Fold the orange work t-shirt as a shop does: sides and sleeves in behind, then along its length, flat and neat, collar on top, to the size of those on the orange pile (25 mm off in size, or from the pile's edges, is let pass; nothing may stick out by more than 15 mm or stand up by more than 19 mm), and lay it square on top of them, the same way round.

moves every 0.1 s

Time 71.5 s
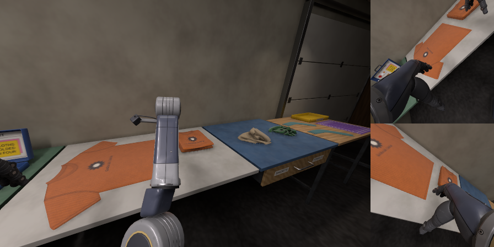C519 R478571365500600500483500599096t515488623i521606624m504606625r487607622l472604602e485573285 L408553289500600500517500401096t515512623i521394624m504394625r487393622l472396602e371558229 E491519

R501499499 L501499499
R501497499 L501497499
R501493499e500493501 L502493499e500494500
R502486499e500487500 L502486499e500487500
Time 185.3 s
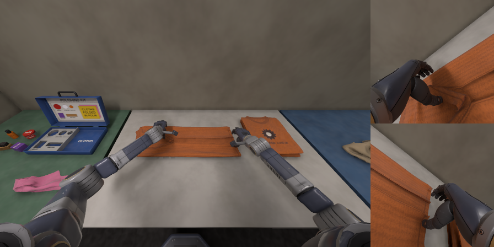C542 R578651380499594534500466594073t515503624i521591625m504591625r487591622l473589609e606607264 L464650396500594534501534406073t515497624i521409625m504409625r487409622l473411609e414605292 E500542

R499500505 L506499508
R499500505 L505499508
R499500504 L505499507
R500499504 L506499506e508493508
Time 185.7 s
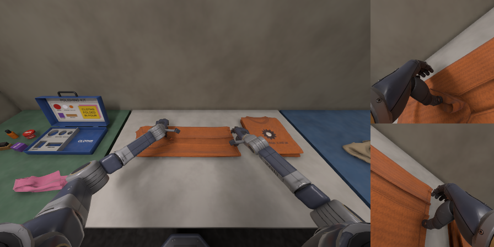C542 R578652382499594534500466594073t515503624i521591625m504591625r487591622l473589609e605607266 L467650400500594534501534406073t515497624i521409625m504409625r487409622l473411609e418603295 E500542

R500499505 L505499506
R499499505 L505499506
R500500504 L505500506
R500499504 L506500506
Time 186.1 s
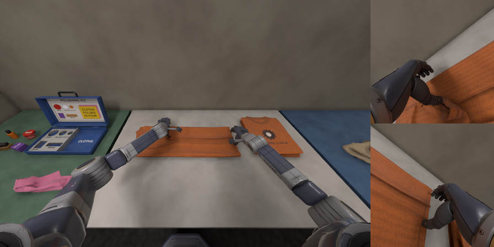C542 R578652385499594534500466594073t515503624i521591625m504591625r487591622l473589609e604606268 L469650403500594534501534406073t515497624i521409625m504409625r487409622l473411609e421601298 E500542

R499499505 L505499506
R499499505 L505499506
R499500504 L505499506
R499500504 L506499506
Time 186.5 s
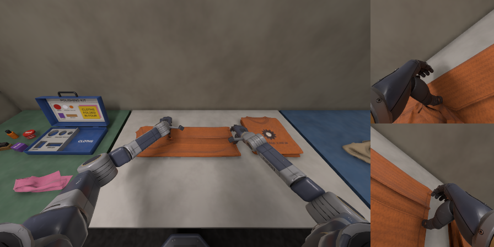C542 R578652387499594534500466594073t515503624i521591625m504591625r487591622l473589609e604605271 L472650406500594534501534406073t515497624i521409625m504409625r487409622l473411609e425600301 E500542

R499499504 L506499506
R500499505e500494509 L505500506
R500499505 L505500506
R499499504 L504499506
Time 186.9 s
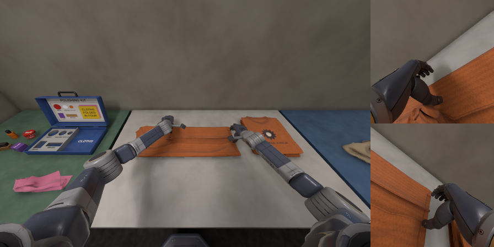C542 R578652390499594535500465594073t515503624i521591625m504591625r487591622l473589609e604603273 L474650409500594534501534406073t515497624i521409625m504409625r487409622l473411609e429598303 E500542

L503499503
R500499500
hold
hold
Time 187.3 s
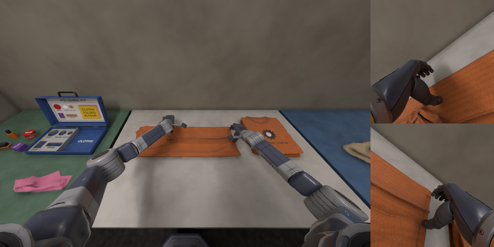C542 R578652390499594535500465594073t515503624i521591625m504591625r487591622l473589609e603603274 L475650410500594534501534406073t515497624i521409625m504409625r487409622l473411609e431598304 E500542

hold
hold
hold
R498499499
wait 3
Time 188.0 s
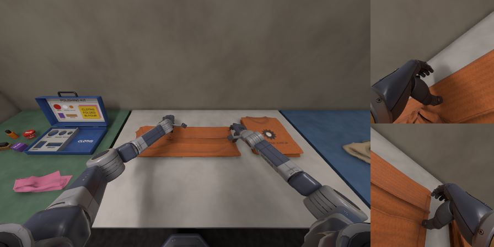C542 R578652391499594535500465594073t515503624i521591625m504591625r487591622l473589609e603603274 L475650410500594534501534406073t515497624i521409625m504409625r487409622l473411609e431598304 E500542

R499496499 L498492498
R499493500 L497484498
R500492500 L496481497
R500492500 L496483495
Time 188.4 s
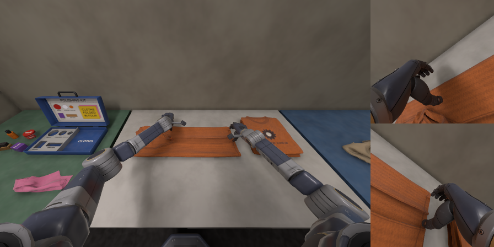C542 R578650391499594534500466594073t515503624i521591625m504591625r487591622l473589609e604602274 L474644410500594534501534406073t515497624i521409625m504409625r487409622l473411609e428597304 E500542

R500492500 L496486494e491494501
R499492500 L495489494
R499492500 L495493494
R499492500 L495496493
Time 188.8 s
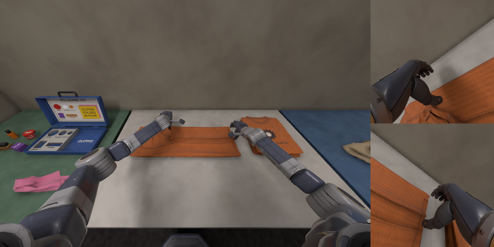C542 R578647391499594534500466594073t515503624i521591625m504591625r487591622l473589609e605601275 L472640407500594534501534406073t515497624i521409625m504409625r487409622l473411609e424595303 E500542

R499492500 L494498489
R500493499 L492500486
R500493499 L490500483
R500493499 L489500482
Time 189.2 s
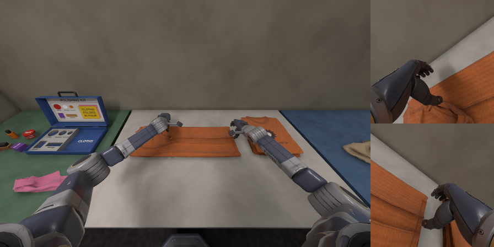C542 R578644392499594535500465594073t515503624i521591625m504591625r487591622l473589609e605600275 L469640401500594534501534406073t515497624i521409625m504409625r487409622l473411609e418598299 E500542

R499493499 L489500480
R499494499 L490500480
R499494499 L490501481
R500494499 L491501482e488504489
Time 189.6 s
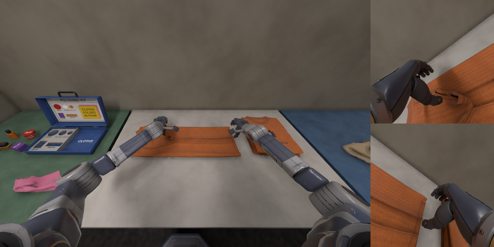C542 R578642392499594535500465594073t515503624i521591625m504591625r487591622l473589609e606599275 L465641393500594534501534406073t515497624i521409625m504409625r487409622l473411609e412602293 E500542

R500494499 L493501485
R500494499499500499500 L496500489
R500495499498500499500 L498503492
R499495499498500500500 L498506494
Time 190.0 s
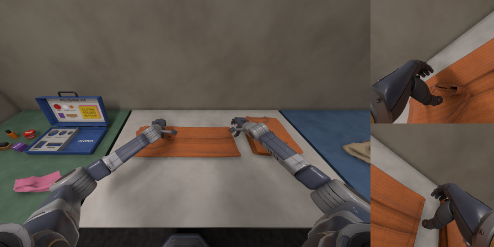C542 R578640392500594533500467594073t515503624i521591625m504591625r487591622l473589609e607597276 L463642389500594534501534406073t515497624i521409625m504409625r487409622l473411609e409604289 E500542

R499495499 L499510494
R499494498499500500500 L500512495
R499494498498500500500 L500513495
R500494498498500500500 L500512496
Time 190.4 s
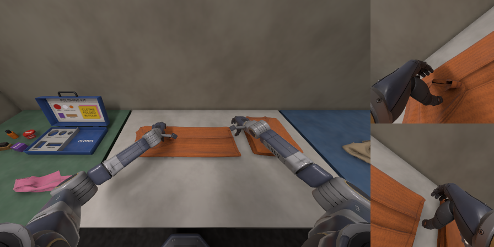C542 R578638391500595530500470595073t515503624i521591625m504591625r487591622l473589609e607595277 L463647387500594534501534406073t515497624i521409625m504409625r487409622l473411609e409607287 E500542

R500495498498500500500e502492504 L500510497
R499495497498500500500e502492504 L501508497
R499494497e502493503 L502504498
R499494497498500500500e501495503 L502502500
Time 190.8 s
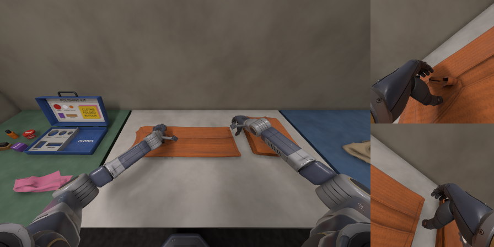C542 R578636390500596528500472596073t515503624i521591625m504591625r487591622l473589609e608592278 L464650387500594534501534406073t515497624i521409625m504409625r487409622l473411609e410609286 E500542

R500495497e501495503 L503500502
R499495497498500500500e501495502 L504499503
R499495496 L506499504
R499495496498500500500 L507500505
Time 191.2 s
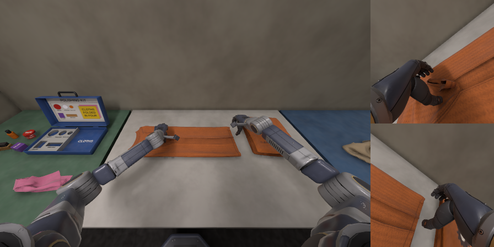C542 R577634389500597525500475597073t515503624i521591625m504591625r487591622l473589609e609590278 L466651389500594534501534406073t515497624i521409625m504409625r487409622l473411609e412608288 E500542

R500495496 L507499505
R500495496498500499500 L508499506
R500495496 L508499507
R499495496498500500500 L509499507e509493511
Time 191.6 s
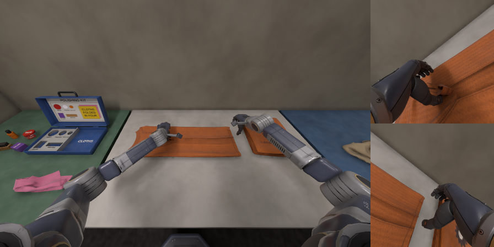C542 R578632388500597523500477597073t515503624i521591625m504591625r487591622l473589609e610589278 L470651392500594534501534406073t515497624i521409625m504409625r487409622l473411609e416607291 E500542

R499496495 L508499507
R499495495499500500500 L508500507
R500495495498500500500 L509500506
R500495495 L508499506
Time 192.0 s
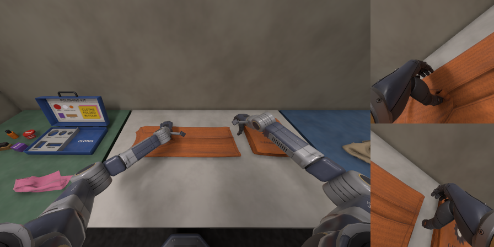C542 R578631386500598520500480598073t515503624i521591625m504591625r487591622l473589609e610588278 L473651395500594534501534406073t515497624i521409625m504409625r487409622l473411609e419605295 E500542

R499496495498500500500 L507499506
R499496494498500500500 L507499506
R498496494498499500500 L507499505
R499496494 L507500505
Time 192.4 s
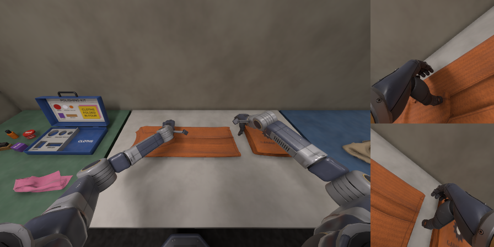C542 R577629384500599517499483599073t515503624i521591625m504591625r487591622l473589609e611586277 L477651398500594534501534406073t515497624i521409625m504409625r487409622l473411609e423604297 E500542

R499496494498500500500 L506500505
R499496494 L506499505
R499496494498500500500 L506499505
R500496494 L507500505
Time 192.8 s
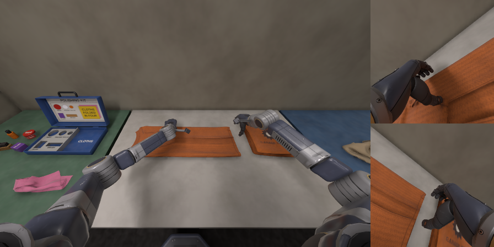C542 R577628382500599514500486599073t515503624i521591625m504591625r487591622l473589609e612585277 L480651401500594534501534406073t515497624i521409625m504409625r487409622l473411609e427602300 E500542

R499496494498500499500 L507500505
R499497493 L507500504
R499497493498500500500 L507499504
R499497493498500500500 L506499505
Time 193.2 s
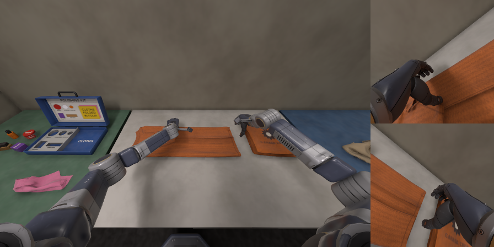C542 R578627379501599512500488599073t515503624i521591625m504591625r487591622l473589609e613584276 L484651404500594534501534406073t515497624i521409625m504409625r487409622l473411609e431601302 E500542

R498496493498500500500 L507499505
R499497492498500500500 L507500505
R499497493 L507500505
R499497493499500500500e502495500 L506499504
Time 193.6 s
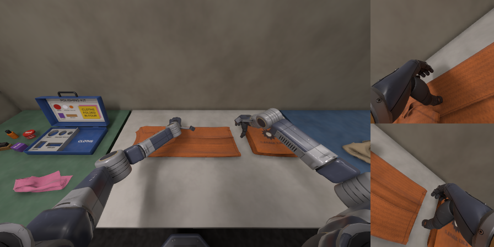C542 R577626376500600510500490600073t515503624i521591625m504591625r487591622l473589609e613584275 L487652406500594534500534406073t515497624i521409625m504409625r487409622l473411609e436599304 E500542

L503499502
R499499498499500500500 L500499500
hold
hold
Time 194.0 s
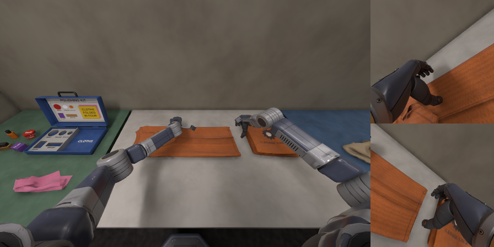C542 R577626376500600508500492600073t515503624i521591625m504591625r487591622l473589609e614582275 L488652407500594534501534406073t515497624i521409625m504409625r487409622l473411609e438599304 E500542

hold
hold
hold
L498499499
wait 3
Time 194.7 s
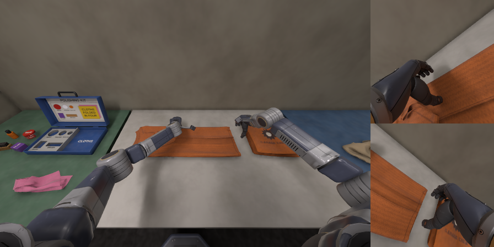C542 R577626376500600508500492600073t515503624i521591625m504591625r487591622l473589609e614582275 L487652407500594534501534406073t515497624i521409625m504409625r487409622l473411609e437599304 E500542

L498492498
L497485497e493494502
L496482496e491493502
L495483496
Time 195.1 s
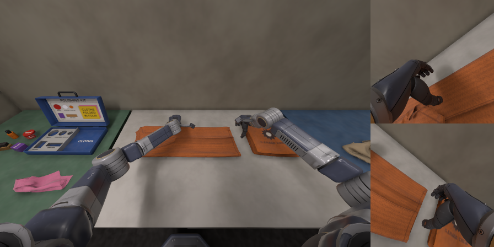C542 R577626376500600508500492600073t515503624i521591625m504591625r487591622l473589609e614582275 L486646406500594534501534406073t515497624i521409625m504409625r487409622l473411609e434597305 E500542

L494485496
L493488496
L492493496
L491496496
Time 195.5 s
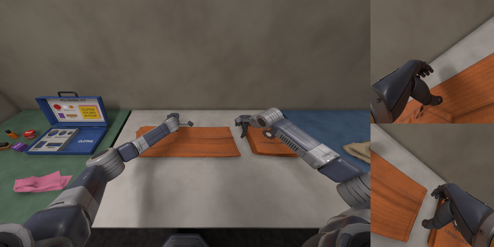C542 R577626376500600508500492600073t515503624i521591625m504591625r487591622l473589609e614582275 L483642405500594534501534406073t515497624i521409625m504409625r487409622l473411609e430597304 E500542

L488498495
L485499494
L481500493
L479500493
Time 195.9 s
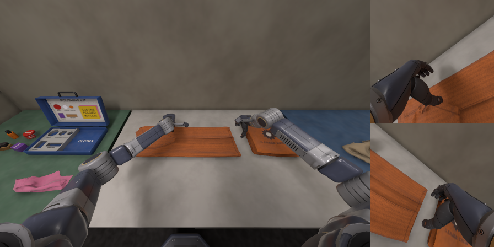C542 R577626376500600508500492600073t515503624i521591625m504591625r487591622l473589609e614582275 L477642403500594534501534406073t515497624i521409625m504409625r487409622l473411609e425599301 E500542

L477499493e482502492
L476499492e481501492
L475499492e482502490
L475500492e483502490
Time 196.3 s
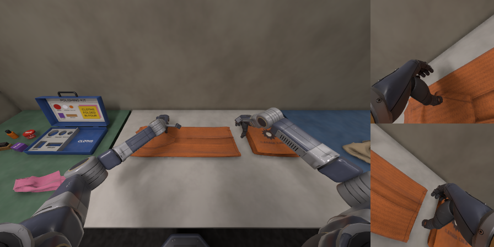C542 R577626376500600508500492600073t515503624i521591625m504591625r487591622l473589609e614582275 L466641400500594534501534406073t515497624i521409625m504409625r487409622l473411609e417600297 E500542

L477500493
L478500494
L481499494
L484499495
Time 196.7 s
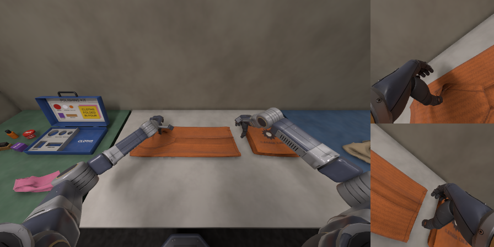C542 R577626376500600508500492600073t515503624i521591625m504591625r487591622l473589609e614582275 L458641398500594534501534406073t515497624i521409625m504409625r487409622l473411609e410601292 E500542

L488500496
L491501496
L495504496
L496508497
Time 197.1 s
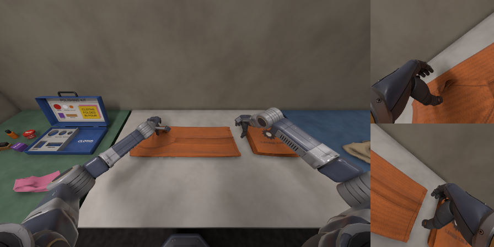C542 R577626376500600508500492600073t515503624i521591625m504591625r487591622l473589609e614582275 L455642396500594534501534406073t515497624i521409625m504409625r487409622l473411609e408602290 E500542

L496512498
L496513498
L497513498
L497512498e502502499
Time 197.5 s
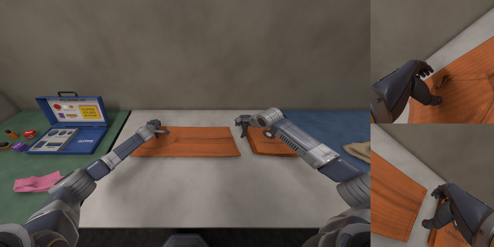C542 R577626376500600508500492600073t515503624i521591625m504591625r487591622l473589609e614582275 L453649396500594534501534406073t515497624i521409625m504409625r487409622l473411609e409605288 E500542

L498508499e501500501
L498504499
L498501501
L498499503
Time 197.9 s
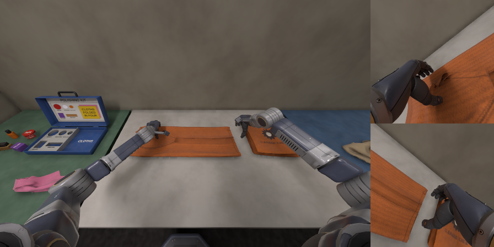C542 R577626376500600508500492600073t515503624i521591625m504591625r487591622l473589609e614582275 L452651396500594534501534406073t515497624i521409625m504409625r487409622l473411609e409605288 E500542

L499499505
L500499506
L499499508
L499499509
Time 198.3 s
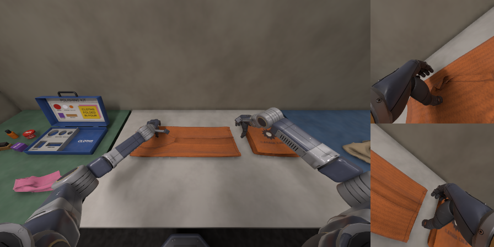C542 R577626376500600508500492600073t515503624i521591625m504591625r487591622l473589609e614582275 L452651400500594534501534406073t515497624i521409625m504409625r487409622l473411609e410603290 E500542

L500500509
L500499510
L500499510
L500499510
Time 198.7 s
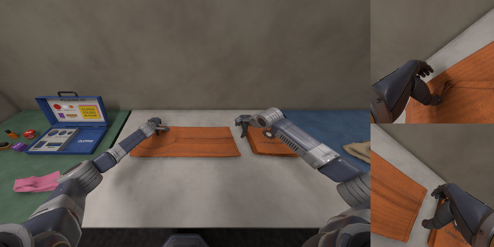C542 R577626376500600508500492600073t515503624i521591625m504591625r487591622l473589609e614582275 L452651405500594534501534406073t515497624i521409625m504409625r487409622l473411609e413601294 E500542

L500500509
L500499509
L500499509
L499499508
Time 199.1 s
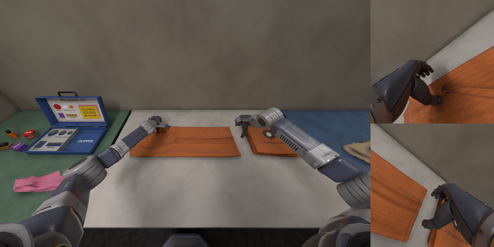C542 R577626376500600508500492600073t515503624i521591625m504591625r487591622l473589609e614582275 L452651409500594534500534406073t515497624i521409625m504409625r487409622l473411609e416599297 E500542

L500499508
L499499508
L500500508
L499500507
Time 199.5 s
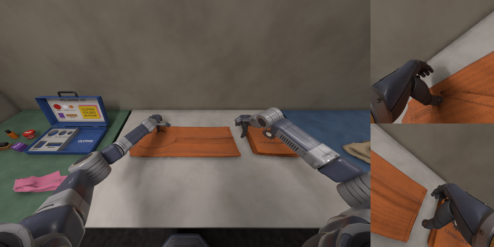C542 R577626376500600508500492600073t515503624i521591625m504591625r487591622l473589609e614582275 L452651413500594534501534406073t515497624i521409625m504409625r487409622l473411609e419597300 E500542

L499499507
L499499508
L500500508
L500500508
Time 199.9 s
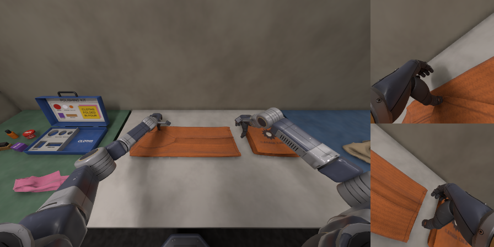C542 R577626376500600508500492600073t515503624i521591625m504591625r487591622l473589609e614582275 L452652417500594534500534406073t515497624i521409625m504409625r487409622l473411609e423595303 E500542

L499499508
L500498508
L499499508
L499499507
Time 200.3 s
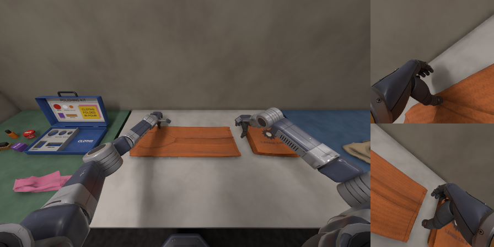C542 R577626376500600508500492600073t515503624i521591625m504591625r487591622l473589609e614582275 L452652422500594534501534406073t515497624i521409625m504409625r487409622l473411609e429593306 E500542

L500499503
L500499499
hold
hold
hold
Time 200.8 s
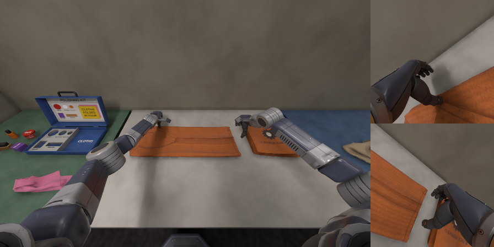C542 R577626376500600508500492600073t515503624i521591625m504591625r487591622l473589609e614582275 L452651423500594534501534406073t515497624i521409625m504409625r487409622l473411609e432592307 E500542

L500499498500500499500
R500499498500499500500t500501500m500499500l500503499 L500497497i500501500
R499499497500496500500 L500493496499501500500e495495501
R499499497500494499500i500499500r500499500l500502499 L499490495t500499500m500501500r500501500l499497499
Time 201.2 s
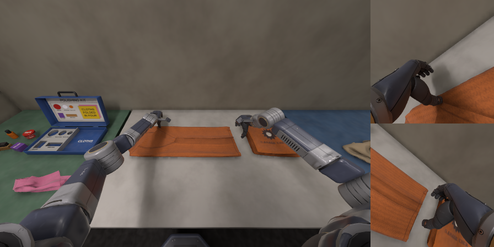C542 R577626375500600508496492600072t515503624i521591625m504590625r487591622l473591608e614582274 L452650422500594533500533406072t515497624i521410625m504409625r487409622l473411609e431591307 E500542

R499499496500493499500 L499487495499502500500
R499500496500492500500t500504500i500498500m500499500r500498500l499500500 L500486494498502500500i500501500
R498500496500492500500t500501500 L501485493497502500500
R499501495500491500500t500504500i500498500r500498500l499501500 L502484493497503500500t500499500m500501500r500501500l500499500
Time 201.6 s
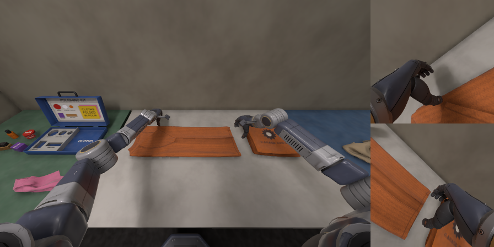C542 R577626374500600508484492598068t515506624i521589625m504590625r487589622l473589609e615582273 L452644420501595530497530405071t515496624i521411625m504410625r487410622l473410609e426589307 E500542

R499501495500489500500t500501500m500498500 L501484493497503500500
R499501495500488500500t500503500i500498500m500499500r500498500 L501485492497503500500t500497500i500503500r500502500
R499500494499488500500t500509500i500495500m500497500 L502487491497504500500t500491500i499506500m500502500r500501500
R498500494499488500500t500502500i500498500m500499500r500498500l500498500e500499500 L503489490497506500500t500496500i500503500r500502500l500501500
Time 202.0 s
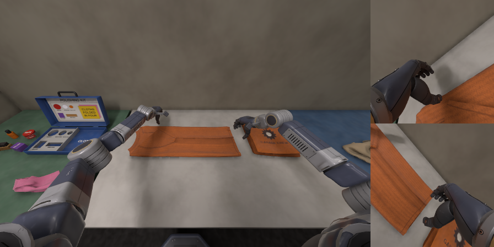C542 R577627372498600507467493594060t515511624i521585625m504587625r487587622l472589609e616584271 L453638417502597526491526404063t515491624i521415625m504412625r487411622l473410609e421587306 E500542

R498501494500487499500t500509500i500495500m500496500e500499501 L503490490497510500500t501487500i500507500m500505500
R499501494500486499500t500498500i500499500r500497500l500498500 L504491489497512501500t500501500i500500501m500503500r500503500l500502500
R499501494500486500500l500499500 L504491488497513502500i500499500
R499501493499485500500t500497500i500499500m500497500r500497500l500498500 L506491488498513502500t499504500i500499500m500502500r500503500l500503500
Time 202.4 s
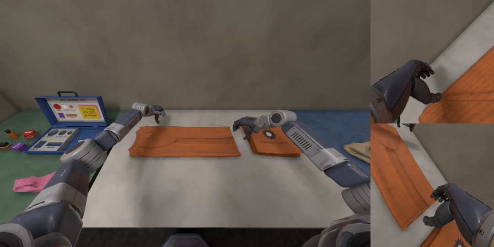C542 R576627370498600506448493585057t515511624i521583625m504584625r487585622l472586609e616584271 L455635413504598521474521406059t515490624i521416626m504415625r487414622l473412609e418586305 E500542

R498501493499485499500i500499500 L506491487497513501500
R498501494500485499500t500502500i500498500m500500501r500497500l500498500 L507492486497514501500t500497500m500501500r500503500l500503500
R498501493500485500500t501512499i500494500m500498500r500498500 L508492486497514502500t501487499i500506500m500503500e499495501
R498501493499485500500t500505500i500498500m500499500r500497500l500497500 L509494485497514502500t500495500i500503500m500501500r500503500l500503500e500494502
